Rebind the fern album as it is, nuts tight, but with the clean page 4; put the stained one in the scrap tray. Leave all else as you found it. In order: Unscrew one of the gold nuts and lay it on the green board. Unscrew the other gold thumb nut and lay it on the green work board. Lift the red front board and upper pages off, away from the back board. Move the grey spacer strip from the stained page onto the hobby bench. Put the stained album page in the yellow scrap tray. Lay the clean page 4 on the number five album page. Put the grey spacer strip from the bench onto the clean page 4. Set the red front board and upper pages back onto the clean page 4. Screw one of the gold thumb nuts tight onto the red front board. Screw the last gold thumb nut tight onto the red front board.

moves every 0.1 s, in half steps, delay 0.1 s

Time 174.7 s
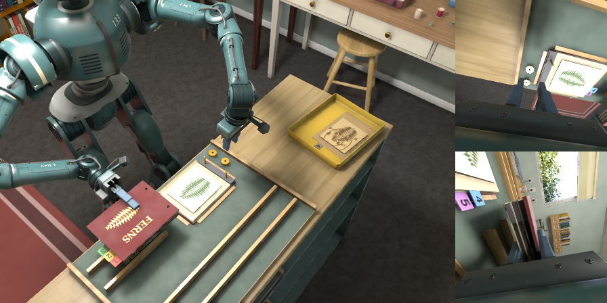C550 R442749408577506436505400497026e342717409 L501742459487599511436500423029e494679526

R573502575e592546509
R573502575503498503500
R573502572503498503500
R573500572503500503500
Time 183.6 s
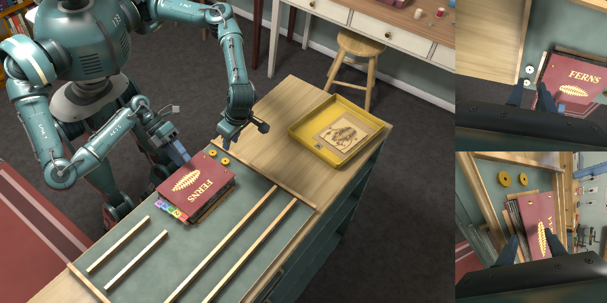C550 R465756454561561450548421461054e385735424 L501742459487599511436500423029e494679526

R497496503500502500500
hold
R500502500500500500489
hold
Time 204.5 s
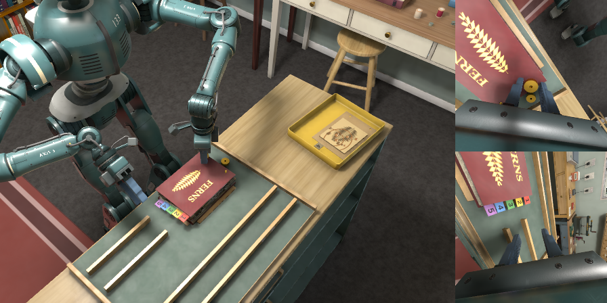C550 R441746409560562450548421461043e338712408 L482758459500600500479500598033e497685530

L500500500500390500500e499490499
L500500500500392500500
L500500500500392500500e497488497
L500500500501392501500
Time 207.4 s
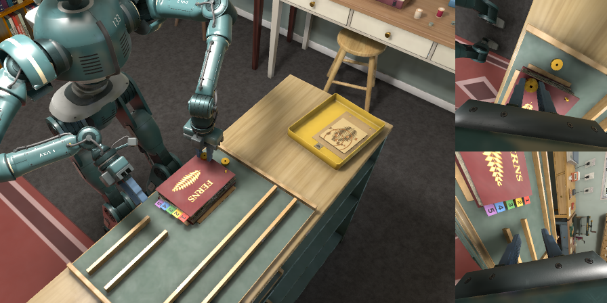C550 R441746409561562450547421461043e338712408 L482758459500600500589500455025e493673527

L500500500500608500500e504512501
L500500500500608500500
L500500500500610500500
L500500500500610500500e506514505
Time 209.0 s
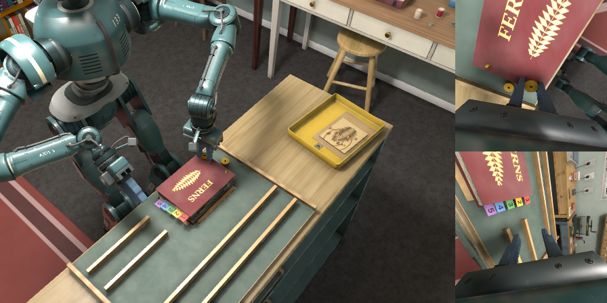C550 R441746409561562450547421461043e338712408 L482758459501600500417501555025e497683530

L499502501500608500500
L499500501501610501500e500506497
L499500499501610501500
L499502499501610501500
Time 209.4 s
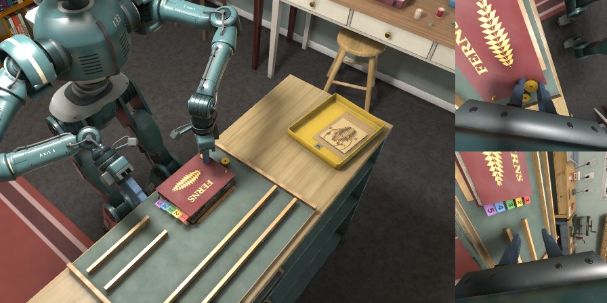C550 R441746409561562450547421461043e338712408 L482758459500600499495501600025e498685530

L499502501501610501500e500506500
L499500501501610501500
L499502501501610501500e500504500
L499502501501610501500
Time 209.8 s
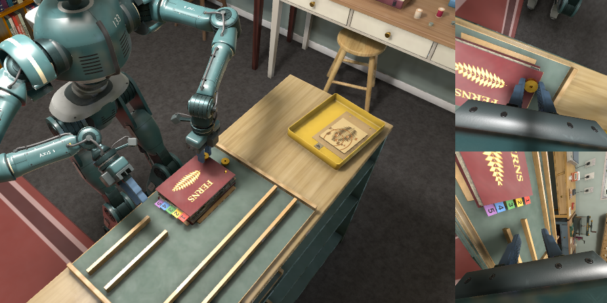C550 R441746409560562450547421461043e338712408 L482758459500600499563500578025e498686531

L500502500501610501500
L500502500500602500510e498502496
L500502500500564500508
L500498500501524501500
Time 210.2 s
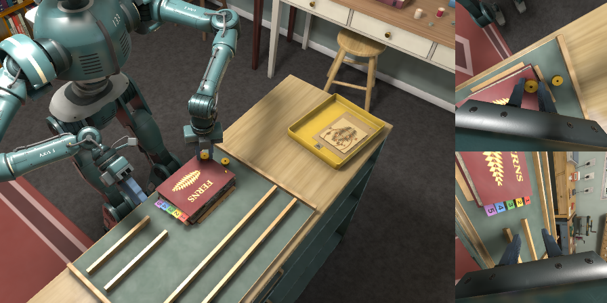C550 R441746409560562450548421461043e338712408 L482758459500600499600500502034e498687531

hold
L500500500500492500500
L500500500500454500500
L500500500501416499500
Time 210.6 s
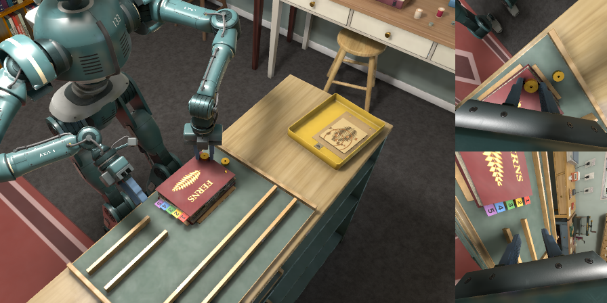C550 R441746409561562450547421461043e338712408 L481758459500600500600500504033e498687531

L500500500501398499500e499492499
L500500500500396500500
L500500500500394500500
L500500500500394500500e499492499
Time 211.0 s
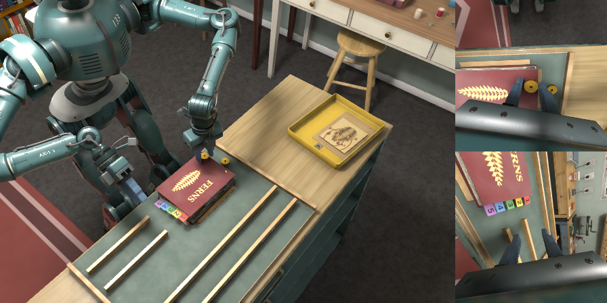C550 R441746409561562450547421461043e338712408 L482758459500600500569500572033e498687531

L500500500500396500500
L500500500500396500500
L500500500500396500500e499490499
L500500500500396500500
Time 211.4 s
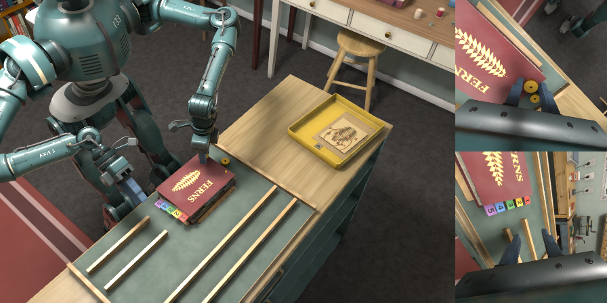C550 R441746409561562450547421461043e338712408 L482758459500600499496501600033e497685530

L500500500500394500500
L500502500501394501500e497494494
L500500500501396501500
L500498500501396499500
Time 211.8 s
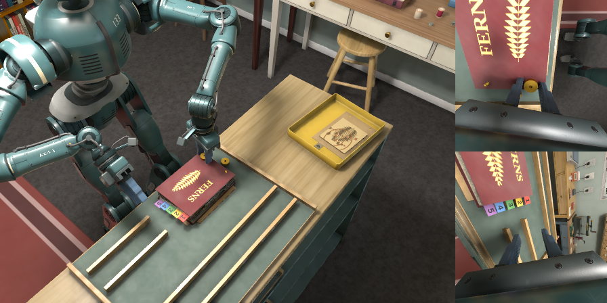C550 R441746409560562450547421461043e338712408 L482758459500600500425500567033e497683530

L500500500501396499500e497492497
L500500500500396500500
L500500500500396500500e497488497
L501500501500396500500
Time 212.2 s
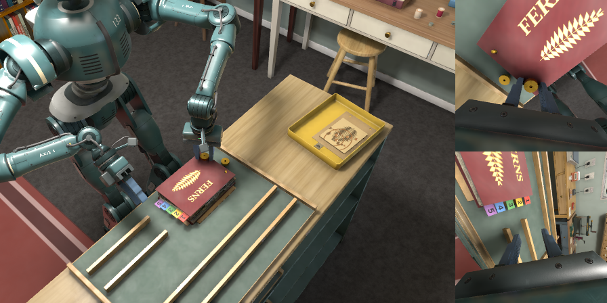C550 R441746409560562450547421461043e338712408 L481758459500600500400500493033e496681529

L500500500500394500500
L500500500500396500500e497490497
L500500500500396500500
L500498500500394500500
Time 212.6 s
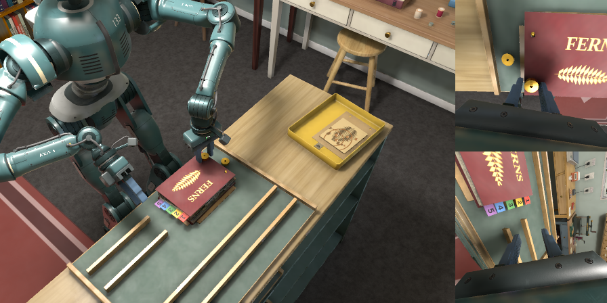C550 R441746409560562450547421461043e338712408 L482758459500600500428500431033e496680529

L500500500500394500500e496488496
L500500500500396500500
L500500500500396500500e494486495
L500500500500396500500
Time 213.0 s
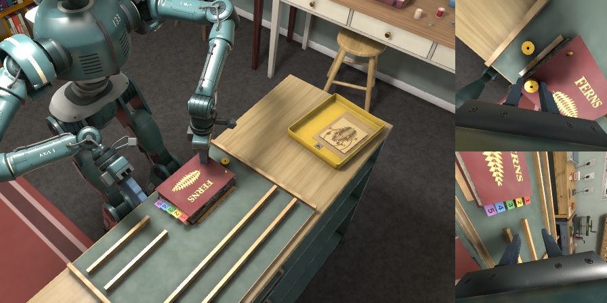C550 R441746409560562450547421461043e338712408 L482758459500600500500500400033e495678528

L500500500500394500500
L500500500500402500500e494486495
L500500500500440500500
L500500500500480500500
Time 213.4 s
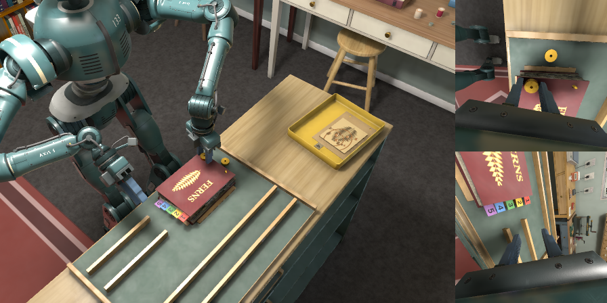C550 R441746409561562450547421461043e338712408 L482758459500600500570500429033e494675527

hold
L500500500500500500467
hold
hold
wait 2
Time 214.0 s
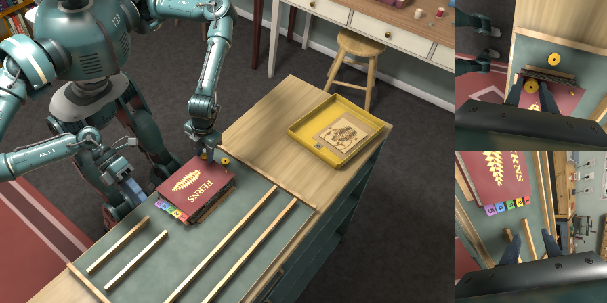C550 R441746409560562450547421461043e338712408 L482758459500600500577500436033e494674527

hold
hold
hold
hold
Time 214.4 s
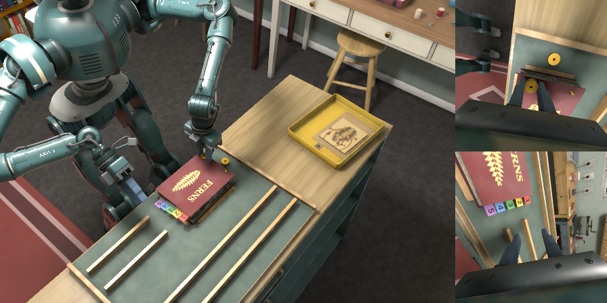C550 R441746409561562450547421461043e338712408 L482758459500600500576500436024e494674527

hold
L500500500500544500505
L500500500500590500500
L500500500500606500500e504514501
L500500500500606500500
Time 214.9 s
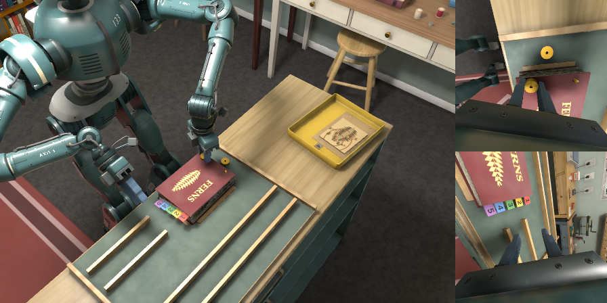C550 R441746409560562450548421461043e338712408 L482758459500600500543500410025e495676528

L500500500500606500500e503508503
L500500500500606500500
L500500500500606500500
L500500500500606500500e503508503
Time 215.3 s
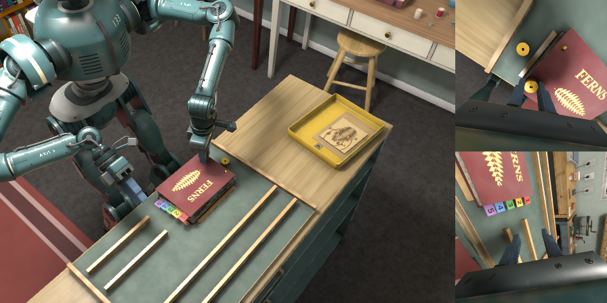C550 R441746409561562450547421461043e338712408 L482758459501600500456500410025e496679529

L500500500500606500500
L499500499501608501500
L497500500501608501500e501508501
L497500500500606500500
